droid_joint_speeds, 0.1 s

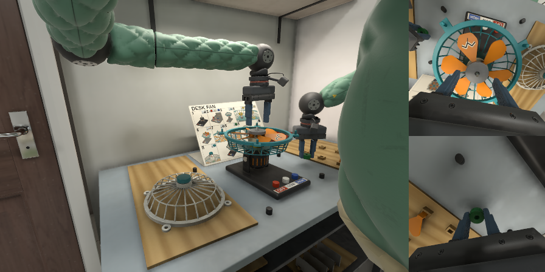R joints 90 58 -120 112 -102 63 -103, 664 -347 845, -1 -1 -100, 35 94 -1, 30. L joints 83 19 -93 106 82 -87 101, 665 -115 1007, 0 0 -100, -25 97 0, 74. Torso joints 767. Base. Camera 66 251 1139, 93 -26 -26, -28 -96 -3

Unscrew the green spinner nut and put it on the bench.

[-0.09, -0.05, 0.00, -0.08, -0.02, -0.06, 0.07, 0.85, 0.00, 0.00, 0.00, 0.00, 0.00, 0.00, 0.00, 0.33, -0.001, 0.000, 0.000, 0.00]
